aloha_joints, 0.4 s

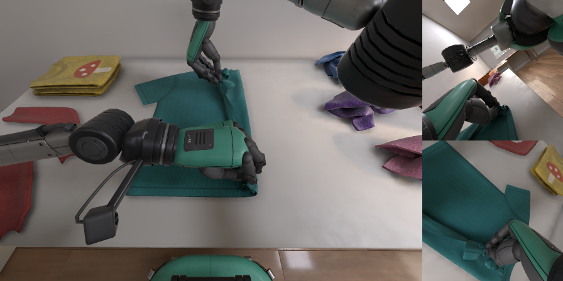R joints 124 1 -94 43 106 -95 -49, 639 -14 847, -1 -54 -84, -4 84 -54, 0, tips 15 39 124, 22 50 126, 5 50 125, -12 47 122, -27 49 110. L joints 92 58 -79 140 103 -23 -25, 351 -66 838, -1 -59 -80, 0 80 -59, 0, tips 14 -39 124, 22 -49 125, 6 -50 126, -12 -47 122, -27 -49 109. Torso joints 80. Base. Head 0 32. Camera 246 0 1085, 59 0 -81, 0 -100 0
[1.604, 1.004, -1.374, 2.440, 1.800, -0.403, -0.428, 0.00, 0.014, -0.039, 0.124, 0.022, -0.049, 0.125, 0.006, -0.050, 0.126, -0.012, -0.047, 0.122, -0.027, -0.049, 0.109, 2.157, 0.009, -1.644, 0.748, 1.842, -1.651, -0.853, 0.00, 0.015, 0.039, 0.124, 0.022, 0.050, 0.126, 0.005, 0.050, 0.125, -0.012, 0.047, 0.122, -0.027, 0.049, 0.110, 0.080, 0.000, 0.000, 0.000, -0.001, 0.559]

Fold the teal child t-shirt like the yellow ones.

[1.536, 1.029, -1.350, 2.442, 1.865, -0.376, -0.540, 0.00, 0.020, -0.074, 0.106, 0.018, -0.029, 0.115, 0.005, -0.040, 0.120, -0.012, -0.048, 0.122, -0.027, -0.049, 0.109, 2.142, -0.051, -1.663, 0.688, 1.819, -1.667, -0.874, 0.00, 0.020, 0.074, 0.106, 0.019, 0.029, 0.115, 0.005, 0.041, 0.120, -0.012, 0.047, 0.122, -0.027, 0.049, 0.110, 0.080, 0.000, 0.000, 0.000, -0.001, 0.559]
